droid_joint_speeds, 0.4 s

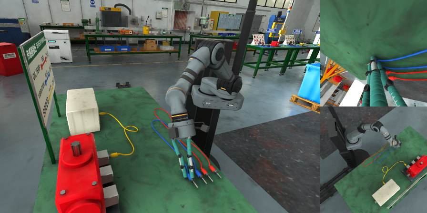R joints -19 65 44 95 40 49 -37, 636 -167 20, 50 24 -83, -73 -39 -56, 18. Torso joints 662. Base. Camera 1120 -276 539, -89 -3 -45, -6 100 6

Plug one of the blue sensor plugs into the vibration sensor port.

[0.04, -0.03, -0.10, 0.01, -0.08, 0.06, 0.09, 1.00, 0.000, 0.000, 0.000, 0.000]
